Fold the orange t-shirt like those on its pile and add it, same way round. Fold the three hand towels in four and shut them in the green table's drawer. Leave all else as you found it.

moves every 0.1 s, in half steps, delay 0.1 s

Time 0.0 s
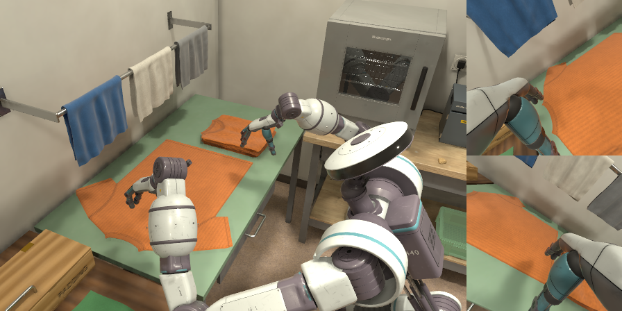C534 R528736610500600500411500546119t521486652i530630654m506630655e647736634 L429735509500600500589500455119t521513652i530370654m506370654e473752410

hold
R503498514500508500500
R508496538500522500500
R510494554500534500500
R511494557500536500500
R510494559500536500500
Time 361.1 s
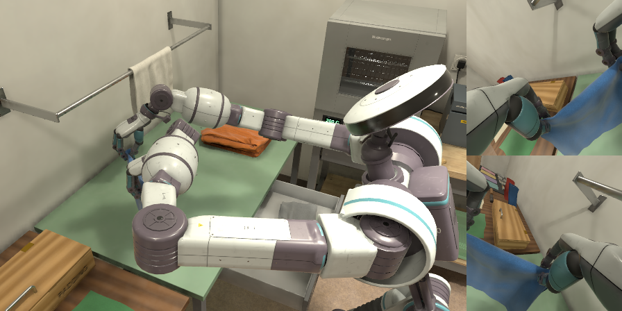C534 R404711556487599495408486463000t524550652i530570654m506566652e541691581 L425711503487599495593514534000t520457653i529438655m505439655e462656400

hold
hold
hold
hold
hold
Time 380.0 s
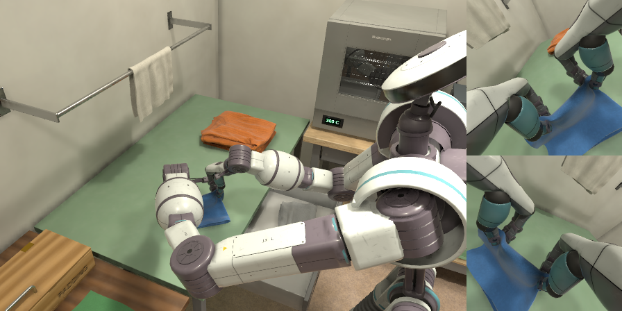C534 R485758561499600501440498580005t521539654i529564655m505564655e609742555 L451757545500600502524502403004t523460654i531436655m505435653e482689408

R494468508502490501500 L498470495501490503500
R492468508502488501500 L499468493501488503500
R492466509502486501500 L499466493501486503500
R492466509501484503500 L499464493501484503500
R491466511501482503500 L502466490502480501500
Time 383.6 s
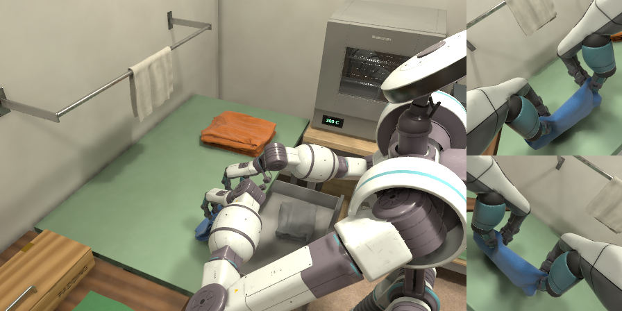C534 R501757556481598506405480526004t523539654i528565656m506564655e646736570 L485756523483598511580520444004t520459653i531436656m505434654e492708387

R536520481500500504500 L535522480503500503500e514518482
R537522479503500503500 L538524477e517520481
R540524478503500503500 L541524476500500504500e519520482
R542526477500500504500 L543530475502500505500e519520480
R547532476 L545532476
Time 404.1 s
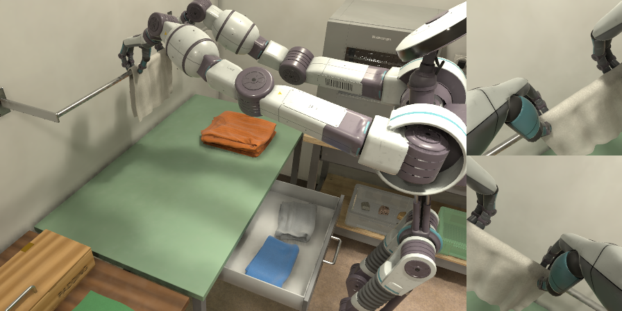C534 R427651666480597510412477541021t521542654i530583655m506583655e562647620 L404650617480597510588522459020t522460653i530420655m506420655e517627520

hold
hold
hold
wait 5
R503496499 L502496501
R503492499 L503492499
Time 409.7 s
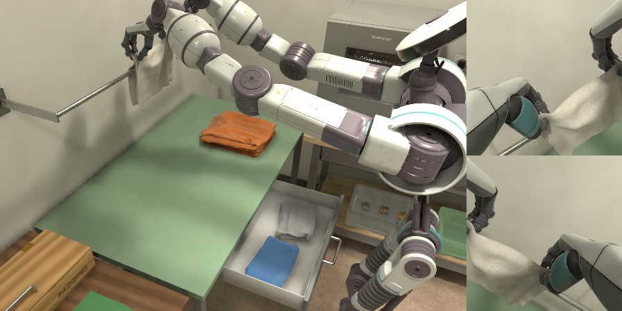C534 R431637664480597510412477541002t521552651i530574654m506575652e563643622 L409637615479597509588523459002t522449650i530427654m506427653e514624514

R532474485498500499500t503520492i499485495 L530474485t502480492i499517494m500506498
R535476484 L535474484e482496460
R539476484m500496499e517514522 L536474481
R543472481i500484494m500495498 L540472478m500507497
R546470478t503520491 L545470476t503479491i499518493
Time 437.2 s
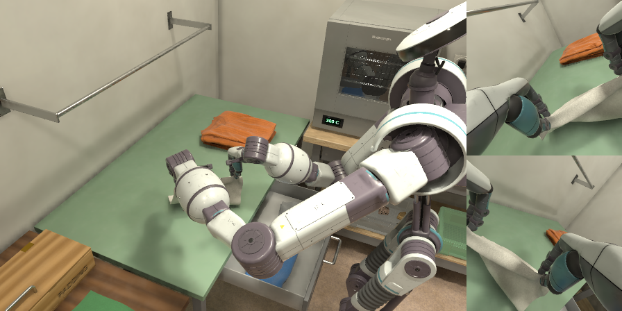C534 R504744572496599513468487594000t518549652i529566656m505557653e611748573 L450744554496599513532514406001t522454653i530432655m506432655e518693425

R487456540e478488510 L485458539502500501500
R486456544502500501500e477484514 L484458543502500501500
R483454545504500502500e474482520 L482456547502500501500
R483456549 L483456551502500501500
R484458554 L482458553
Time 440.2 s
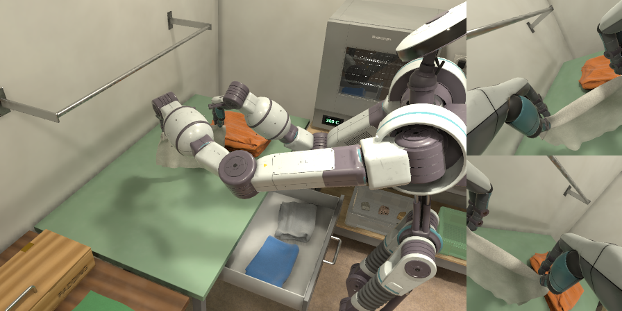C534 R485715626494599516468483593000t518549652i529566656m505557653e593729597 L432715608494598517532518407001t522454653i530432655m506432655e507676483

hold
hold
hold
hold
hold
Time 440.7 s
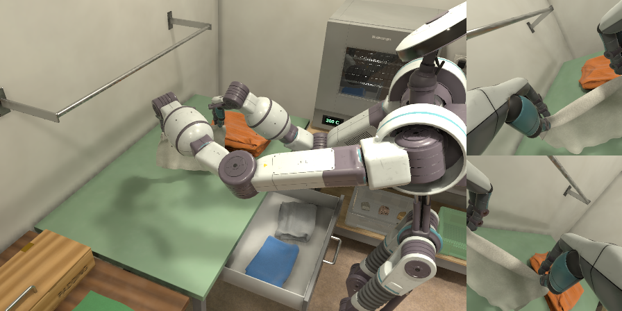C534 R485716626494599516468483593000t518549652i529566656m505557653e593729597 L432715608494598516532518407001t522454653i530432655m506432655e507676483

hold
hold
hold
hold
hold
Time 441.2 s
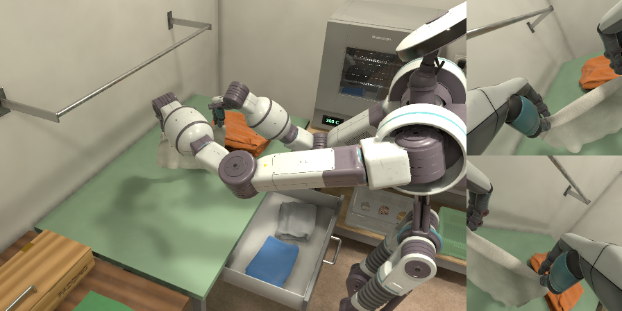C534 R485716626494599516468483593000t518549652i529566656m505557653e593729597 L432715608494598516532518407001t522454653i530432655m506432655e507676483

hold
hold
hold
hold
hold
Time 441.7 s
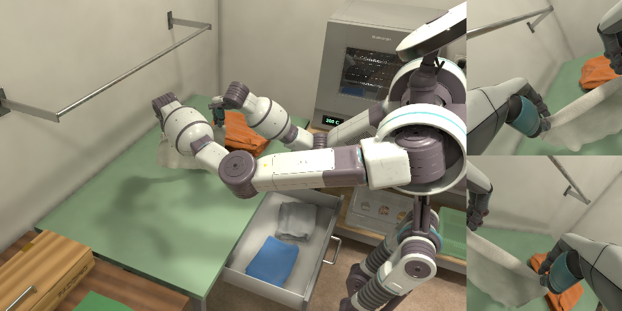C534 R485716626494599516468483593000t518549652i529566656m505557653e593729597 L432715608494598517532518407001t522454653i530432655m506432655e507676483

hold
hold
hold
hold
hold
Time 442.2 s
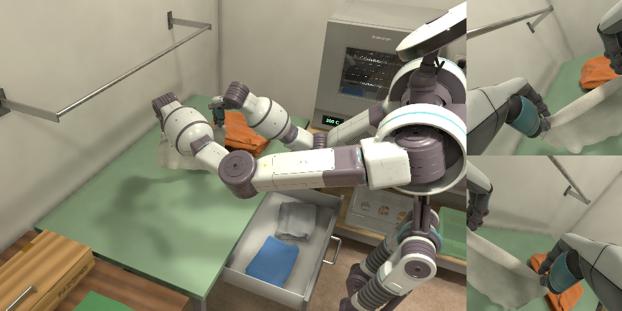C534 R485716626494599516468483593000t518549652i529566656m505557653e593729597 L432715608494598517532518407001t522454653i530432655m506432655e507676483

hold
hold
hold
hold
hold
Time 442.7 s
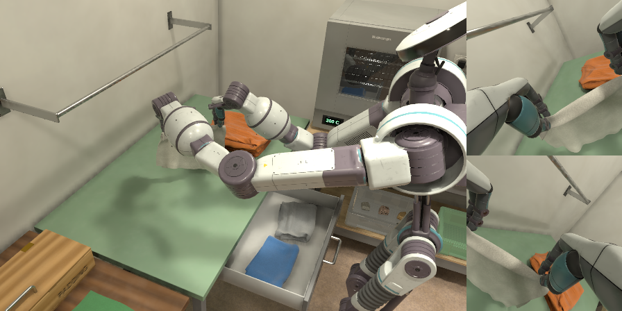C534 R485716626494599516468483593000t518549652i529566656m505557653e593729597 L432715608494598517532518407001t522454653i530432655m506432655e507676483

hold
L500502500
R502510496 L500510496
R504520491 L501522492
R505530487 L503530488
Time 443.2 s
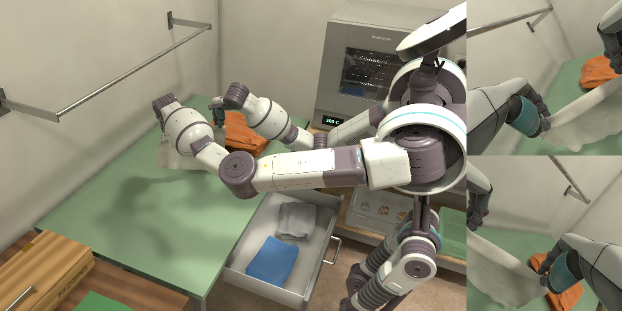C534 R485717625494599516468483593000t518549652i529566656m505557653e593730596 L432717607494598516532518407001t522454653i530432655m506432655e507677483

R504530486 L504530484e501512483
R505532483 L506528481e501512477
R507530479 L507530479e502516475
R511532474 L509534473
R511530470 L509530469
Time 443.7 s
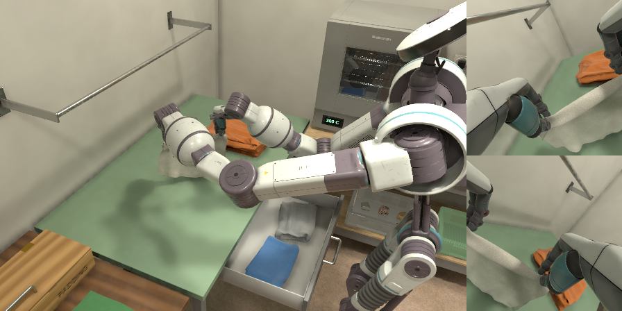C534 R487725621494599516468483593000t518549652i529566656m505557653e597734593 L434726603494598516532517407001t522454653i530432655m506432655e508681478

R511526463502500501500 L511524463
R516528457 L515528459
R518528453 L517528451502500501500
R517526449 L517526449
R518526447e518518479 L516526446
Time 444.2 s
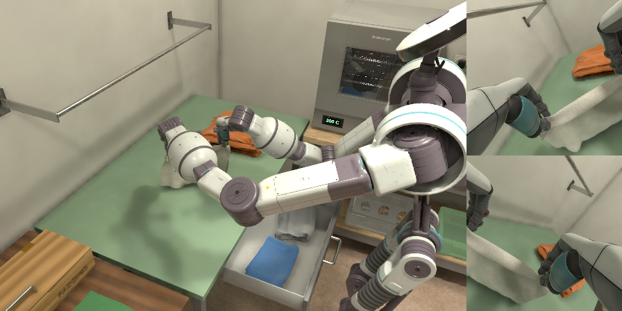C534 R491733610494598517468482593000t518549652i529566656m505557653e602739587 L437733592493598517532518407001t522454653i530432655m506432655e509687465

R518530447 L518530447
R517534449501500498500 L516532446501502498500
R517534449 L517534449
R517534449 L516534448
R518536451502500501500 L516536448502500501500
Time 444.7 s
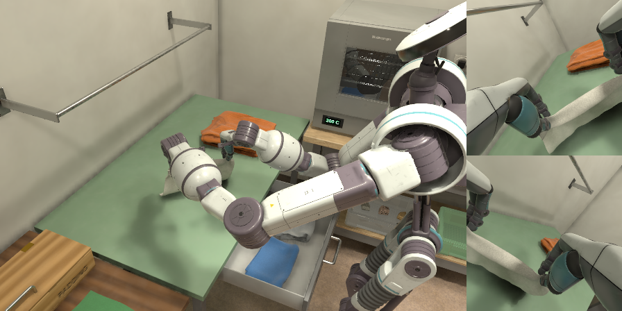C534 R495741596494598518468482593000t518549652i529566656m505557653e608744581 L442741578494598518532519407001t522454653i530432655m506432655e512693450

R518538451 L517536451e516512448
R518540451 L518538451e514510452
R516538452 L516538452
R515542454 L514542452
R514538456e519512482 L514538456
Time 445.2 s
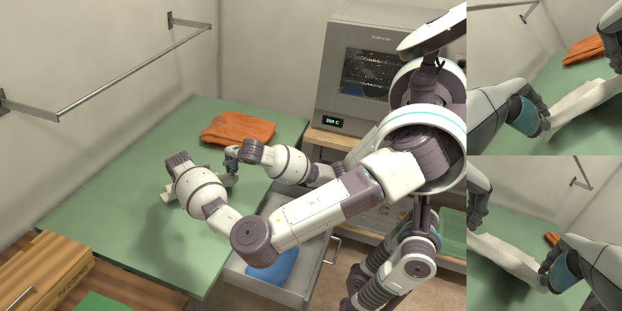C534 R500751583494598518468481593000t518549652i529566656m505557653e614749573 L447751565493598518532520407001t522454653i530432655m506432655e517697436

R515536459 L512534457
R515538461 L514538462503500499500
R513536464 L513536464
R512536466 L512536466
R510534467502500501500e513504501 L510536467
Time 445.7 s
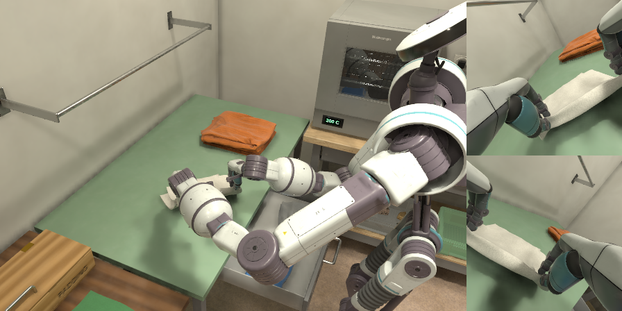C534 R504761573494598519468480593000t518549652i529566656m505557653e620752568 L450761555493598520532521408001t522454653i530432655m506432655e522701426

R511532470e510502507 L509534469
R511532474e512504498 L509530473
R510530476 L508530475
R508526477 L508526477
R506520481 L507522479
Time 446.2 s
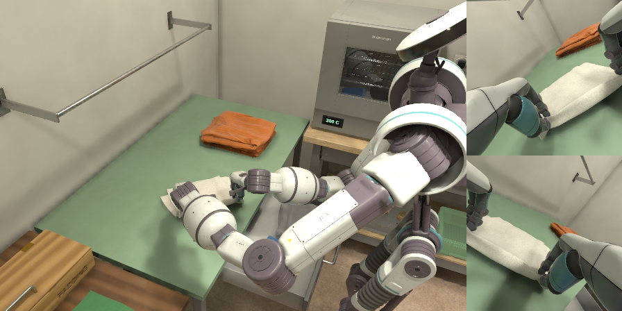C534 R506769566493598520468479593000t518549652i529566656m505557653e623754566 L452769548493598519532521407001t522454653i530432655m506432655e525703420

R505520483 L504520484
R504512491 L503512493
R502504496
L500500500
hold
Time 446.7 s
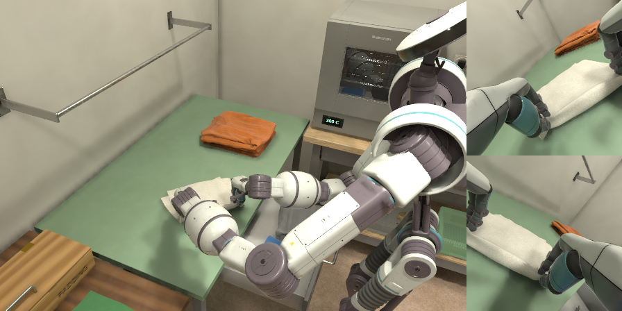C534 R507772562493598520468479593000t518549652i529566656m505557653e625754564 L454772544493598520532521407001t522454653i530432655m506432655e527704418

hold
R501500498498500499500t506516494i500487494m501501498e495498511 L501500498498500499500t502481492i499512494m500504496
R501500498494500498500t504497499i501507500m501515501e493496517 L500500496494500498500t500499498i500496499m500493499
R502500496493500497500t503484501i500510498m500523502e494498508 L501500494493500497500t500513500i500486500m500485500
R502500494493500497500t503482502i499517499m500521502e498500499 L502500494493500497500t500515500i500486500m500485500
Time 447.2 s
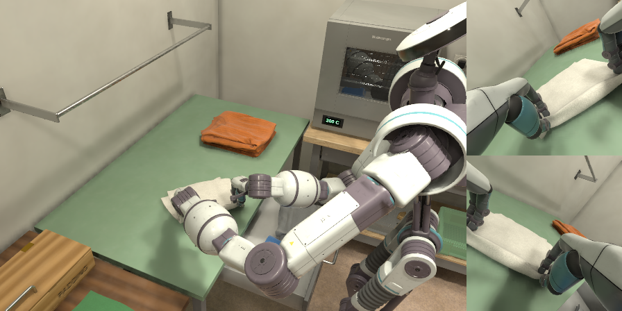C534 R507773562494598517468482593000t519548651i530569655m506565653e624754566 L454773544494598517532518407005t521454652i530428655m506428654e527704418

R504502491493500497500t501485502i500516499m500514501e497500503 L504502491493500497500t500515501i500487500
R503502488492500499500t501495500i500509500e494498508 L503500488492500499500t500506500i500496500m500497500
R504502486492500499500t500499500i500502500 L504502486492500499500t500501500
R505502487493500497500 L506502485493500497500
R507500483493500497500e496498498 L505500483493500497500
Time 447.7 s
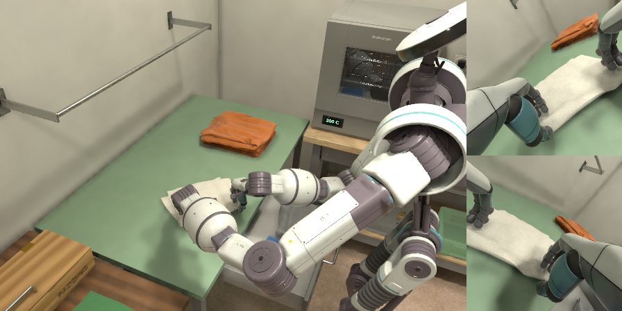C534 R509773559496599510468489594032t521532653i530585654m505584655e623754566 L455773541496599510532511406032t521469653i530416655m506416655e526702418

R506498481493500497500e493496506 L506500481493500497500
R505496483493500497500e496498500 L505498483493500497500
R504496484493500497500e496500494 L507496483493500497500
R505490487494500498500e493498501 L505488487
R504480491e489494511 L504480491
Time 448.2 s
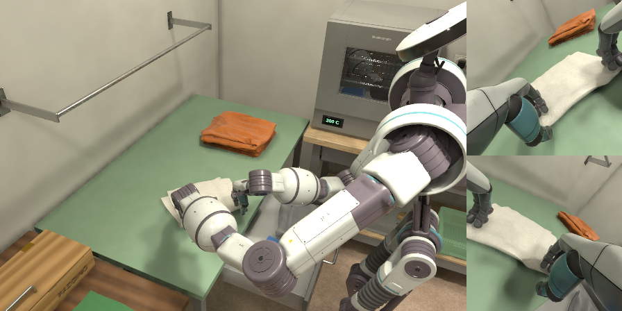C534 R510773554499600504468496594032t521532653i530584654m505584655e622753566 L457773536499600504533504406032t521468653i530416655m506416655e525700416

R501468498e486492513 L499468497498500499500
R497462507 L497462507
R493466521 L492466523
R488472534498500499500 L489472537498502499500
R483476549 L483476549
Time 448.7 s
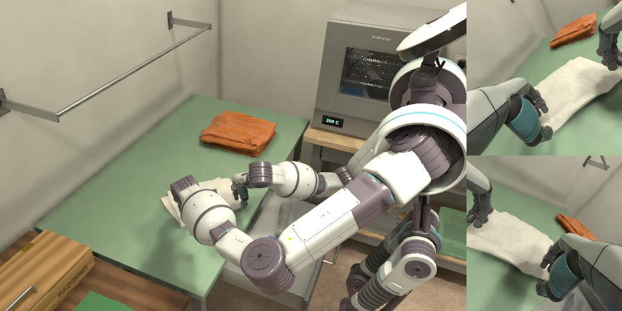C534 R510764556499600503467497594032t521532653i530584654m505584655e619752569 L456765538499600503533503406032t521468653i530416655m506416655e524697416

R480478561498500499500 L479480559498500499500e475492554
R481488570 L476488566
R479496574 L474494572
R481504576e496492544 L474504572
R481504576e496490544 L473504573499500502500
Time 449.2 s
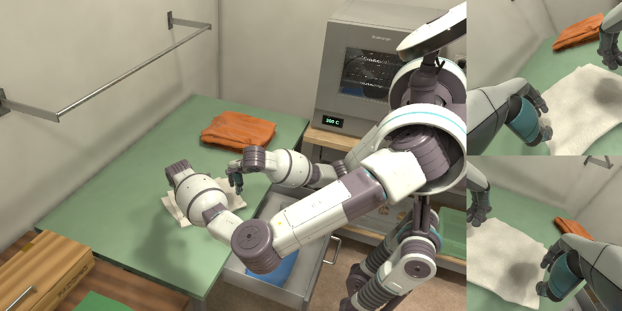C534 R505761573500600502467498595032t521532653i530584654m505584655e616749576 L450761554500600502532502405032t521468653i530416655m506416655e517696431

R480504578e500490541 L473502573
R481504576e500490537 L475502574
R481506575e500490537 L474504572
R482508573e499490534 L475508570
R485516561e502492527 L477514560
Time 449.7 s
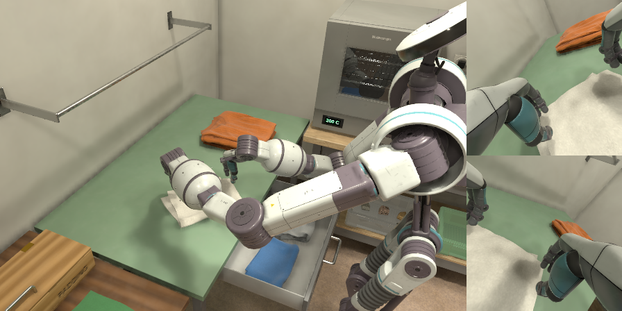C534 R499763593500600502468498595032t521532653i530584654m505584655e615747587 L443763573500600502532501405032t521468653i530416655m506416655e514697453

R488530549e507496520 L482528547
R493538527 L487536529
R497540512 L494538515
R498538504 L498536506
R499532502 L499532502
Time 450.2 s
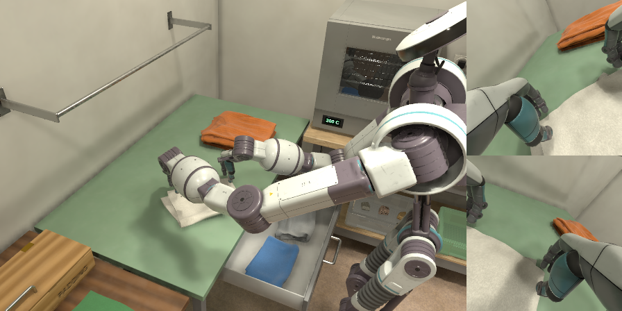C534 R497771603500600502468498595032t521532653i530584654m505584655e616746591 L439771583500600502532501405032t521468653i530416655m506416655e514698469

R499524502 L499524502
R499520502 L499520502
R499514502 L499514502
R500508500 L500510500
hold
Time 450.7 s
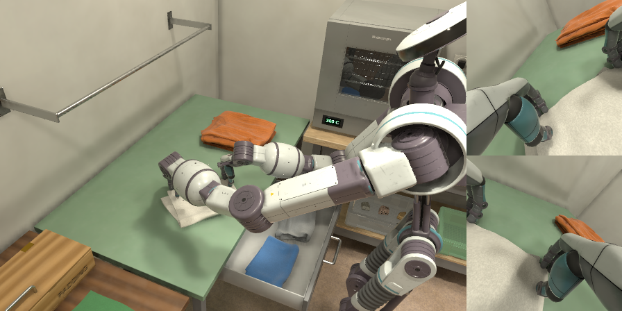C534 R497777603499600502467498595032t521532653i530584654m505584655e618747590 L439776583500600502532502405032t522468653i530416655m506416655e516700472

hold
hold
R499504502496500498500 L499506502496500498500
R499504502494500498500 L499506502494500498500
R498504504494500498500 L499508502493500497500t500500501
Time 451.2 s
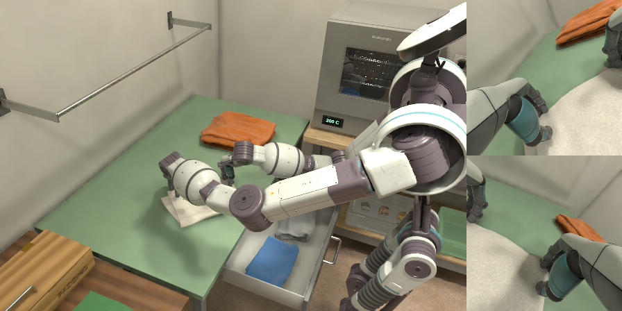C534 R497777603500600501468499595031t521532653i530584654m505584655e618747590 L439776583500600501532501405031t521468653i530416655m506416655e516700473

R499504502494500498500i500499501 L500508500494500498500
L500506500496500500500
hold
Lt501500500i500501500
Rt500500501m501500500
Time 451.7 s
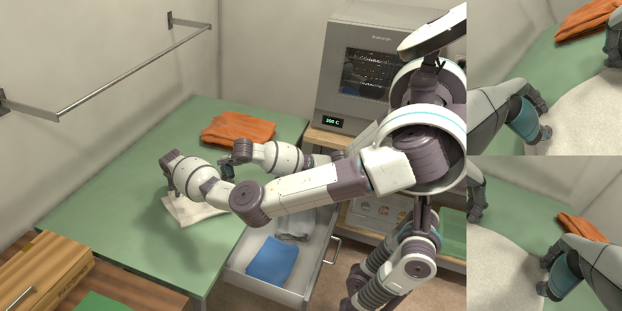C534 R497777603501600497468503595031t521532653i530583655m506584654e617747590 L439776583501600496532496405031t521467653i530416655m506416655e516699476

Rt500501500i500496499m500498500 Lt501497500i500502500m500502500
Rt500505500i500493499m500495500 Lt501494500i500505500m500505500
Rt500506500 Li500505500m500505500
Ri500496500m500495500 Lt500494500i500505500m500505500
R497504501t500505500i500496500m500495500 Lt500494500i500505500m500505500
Rt500506499i500496500m500495500 Lt500494500i500505500m500505500
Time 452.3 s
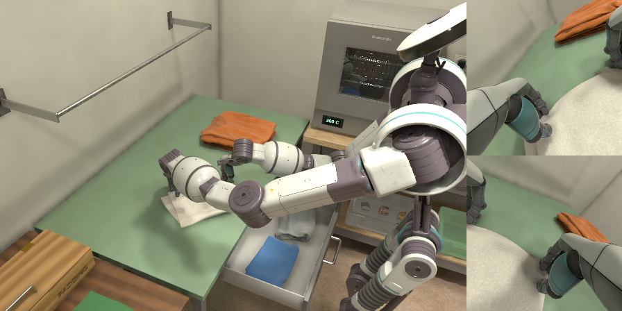C534 R497777603501600497468503595020t522537654i530577654m506578654e617747590 L439776583501600496532496405021t521463654i530422655m506422655e515699476

Ri500496500m500495500 Lt500493499i500506500m500505500
Rt500505500i500496500m500495500 Lt500492499i500506500m500506500
Rt500504500i500496500m500495500 Lt500497499i500506500m500506500
Rt500504500i500495500m500495500 Li500507499m500506499
Rt500505500i500495500m500495500 Li500507499m500506499
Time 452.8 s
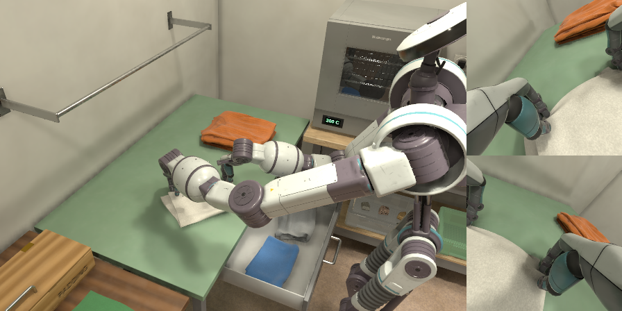C534 R497777603501600497468503595007t522543653i530571655m506570654e617747590 L439776583501600496532496405007t521458654i530430655m506430655e515698476

Rt500505500i500495500m500495500 Li500507500m500506500
Rt500506500i500494500m500495500 Li500506499
Rt500503499i500493499m500494499 Li500506499m500505500
Rt500504499i500494499m500499499 Lt502488497i499509497m501503498
Rt501516495i500490496m501495497 Lt503477493i499515494m501506496
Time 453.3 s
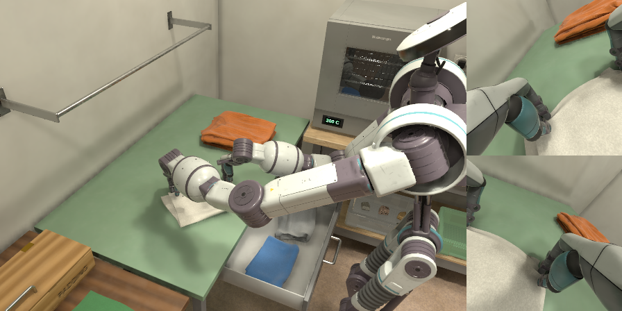C534 R497777603501600497468503595001t522544654i530566656m506564655e617747590 L439776583501600496532496405002t521459654i530436655m505437655e515699476

Rt502527491i499484493m501493496 Lt504468489i498520491m501509495
Rt503534486i499480490m501490495
Rt503532487i498479491
Lt502471488
L500508500m501507496
hold
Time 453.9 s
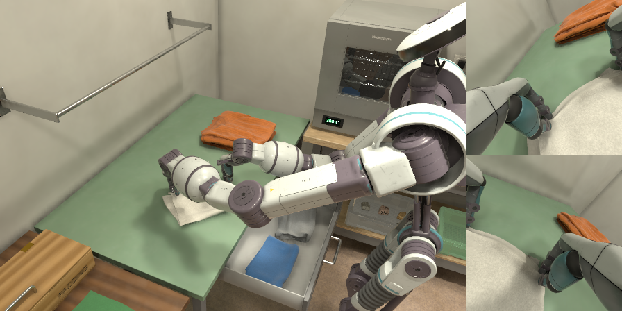C534 R497777603501600497468503595000t521546654i529566655m506563654e617747590 L439776583501600496532496405000t523455653i534437655m506440653e515698476

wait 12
R500502500 L500504500
R500500500 L500502500
R500494500 L500498500
R500488500 L500492500
R499484497 L501484498
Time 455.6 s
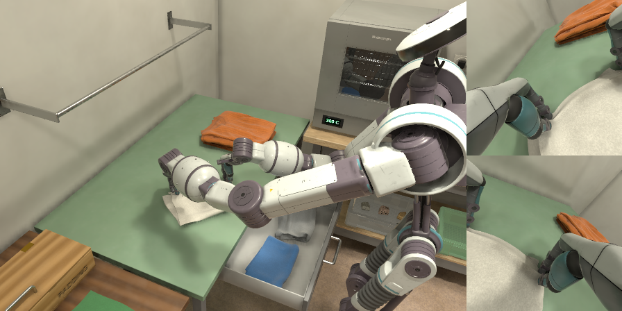C534 R497776603501600497468503595000t522546654i529566656m506563654e617747590 L439775583501600496532496405000t523455653i534437655m507440653e515698475

R502482496 L502480496
R502478494 L502478494
R502476494e495494507 L502476494501500498500
R503474493 L503474493
R503474493 L503474493
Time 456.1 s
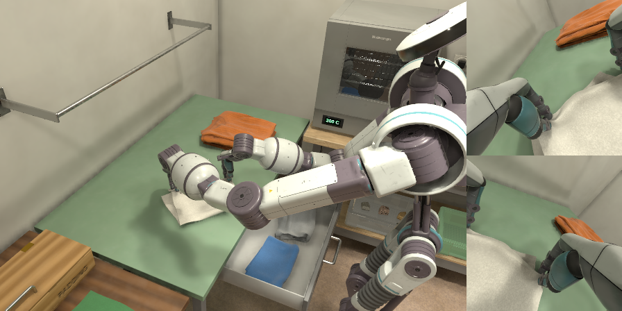C534 R497770602501600497468503595000t522546654i529566656m506563654e616746591 L439769582501600497532496405000t524455653i534437655m507440653e514697472

R503478493 L504480491e491488481
R502482494 L501484492
R502490496 L502490496
hold
L500500500
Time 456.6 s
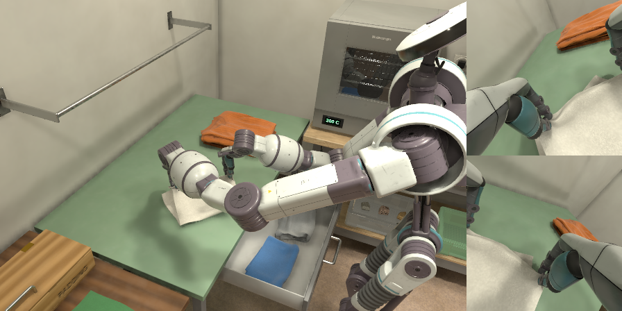C534 R498765600501600497468503595000t522546654i530566656m506563654e615745591 L440764581501600497532496405000t524455653i534437655m507440653e512694468

hold
hold
hold
R502492496 L502496494
R503484493500498500500 L504488491502498501500
R503476488 L504482484
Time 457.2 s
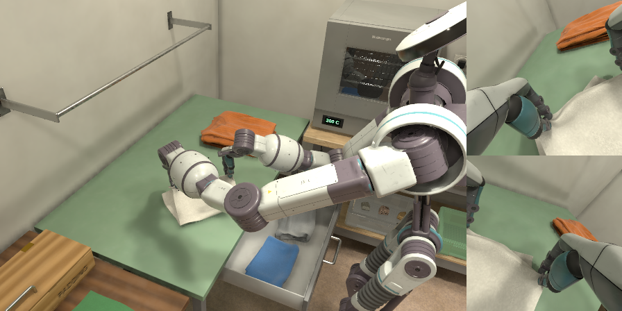C534 R498764600501600497467503595000t522546654i530566656m506563654e615745591 L440764580501600497533496406000t524455653i534437655m507440653e512694467

R504478486500498500500 L508480482502498501500
R504474484502498501500 L509476480
R507474483503496499500 L508474477502498501500
R506472481 L508472475503496499500
R507470479500496500500 L510472472501496498500
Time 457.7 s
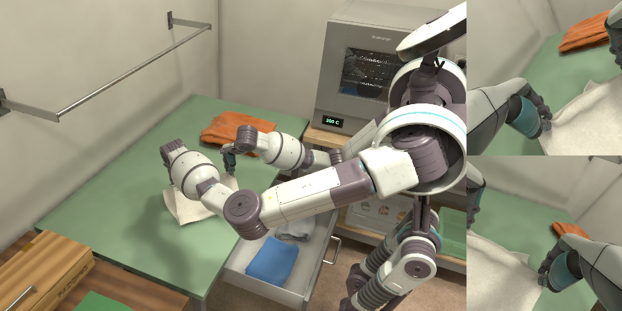C534 R499757596501600499465501594000t522546654i530566656m506563654e614745590 L442757575500600499535499406000t523455653i534437655m507440653e512693459

R508470477502496501500e496496505 L513470471500496500500
R509470478502496501500 L513468469502496501500
R510470476502496501500 L513470464503496499500
R510470472502494501500 L514470462503496499500
R509470469503494499500 L515472461502494501500
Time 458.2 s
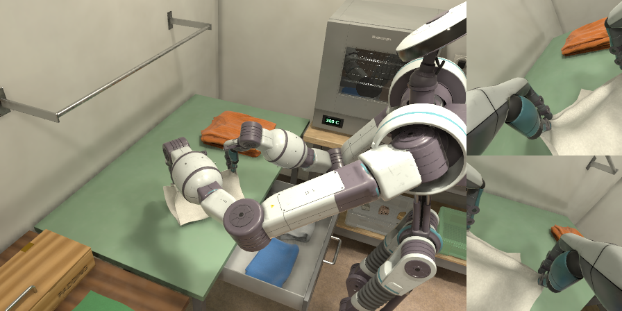C534 R501749591500600500462500592000t522546654i530566656m506563654e612744591 L445749568500600500538500408000t523455653i534437655m507440653e512692446

R509470469503494499500 L515472459502494501500
R509474469502494501500 L516474457503494499500
R511476470502494501500 L516474457503494499500
R511476470502494501500 L516476457502494501500e507486447
R511478470502494501500e497506471 L516480457502494501500e509484449
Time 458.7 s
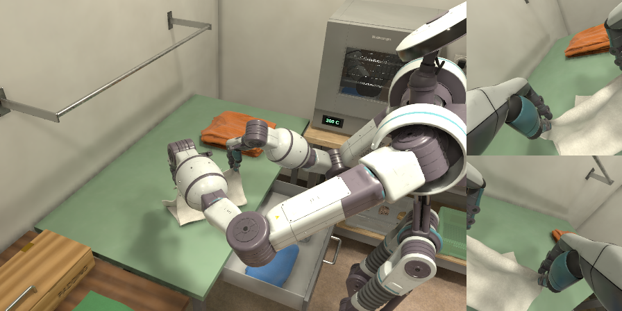C534 R504741582499600502456497590000t522546654i530566656m506563654e611744589 L449741556499600503544503410000t523455653i534437655m507440653e514690432

R511482470501494498500e500512454 L515482459501494498500
R509484469501494498500e501514452 L515484461501496498500
R508486471502496501500e502512460 L512486462502496501500
R508488475502496501500e503510467 L513490464502496501500
R508490477502496501500e504506471 L513490469500496500500
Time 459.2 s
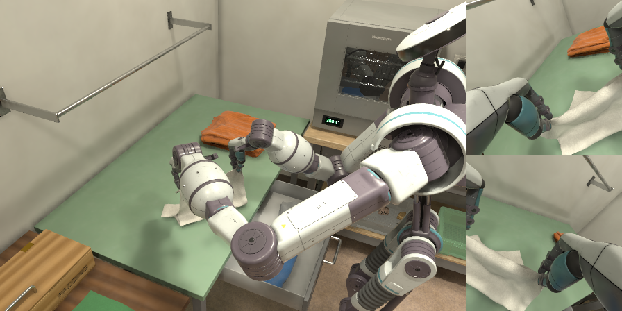C534 R506737574498600503452496587000t522547654i530566656m506563654e611746579 L453737545498600504548505413000t523455653i534437655m507440653e517687419

R507492479502496501500e504506476 L512492472500496500500
R506494481502496501500e502504481 L508494475500496500500
R504496484e502504486 L507496479501496498500
R501498492500498500500e499502491 L503496488
L502498496
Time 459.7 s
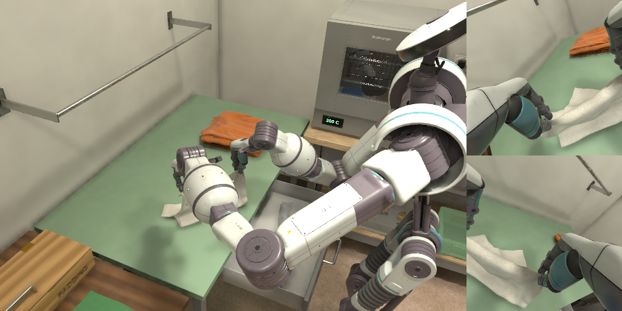C534 R508735569497600505449495586000t522547654i530566656m506563654e612748573 L456735538497600505551505414000t523455653i534437655m507440653e520685411

hold
hold
hold
R501500498
hold
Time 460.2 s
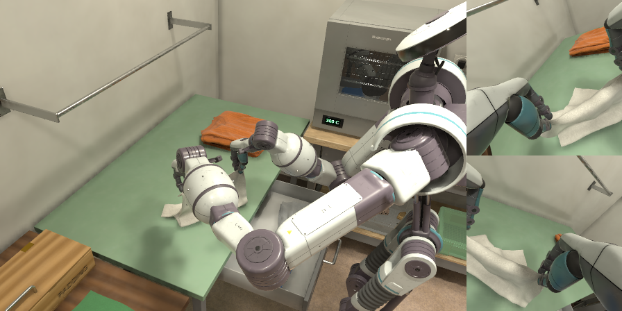C534 R508735569497600504448495586000t522547654i530566656m506563654e612748573 L456735538498600505551505414000t523455653i534437655m507440653e520685411

R501500498 L499500497
R501500498
L500500500
hold
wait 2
R498490506e496498490 L498490506
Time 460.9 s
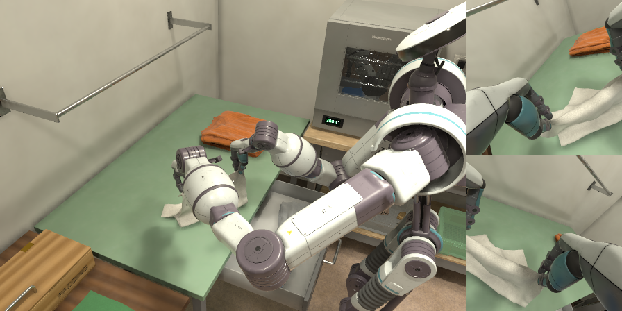C534 R508735569497600504449495586000t522547654i530566656m506563654e612748573 L456735538498600505551505414000t523455653i534437655m507440653e520685411

R495478511502500501500e491496481 L495478511
R496470514502502501500e485494479 L493468517501502503500
R496470516502502501500e483494478 L493470517
R494466519e481494479 L492466518502502501500
R491460520504502502500e476490479 L490460524504502502500
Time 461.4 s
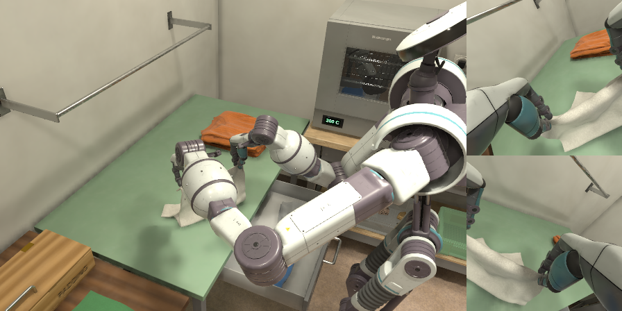C534 R507729572497600505449494586000t522547654i530566656m506563654e609747568 L455729541497600505551506414000t523455653i534437655m507440653e518684413

R491456522e474488480 L491458527
R490454524504502502500e472486479 L490458528502502501500
R491452527504502502500e470482483 L487452529
R490452528504502502500e469480485 L486450533504502502500
R487448529504502502500e466478488 L487448536503502503500
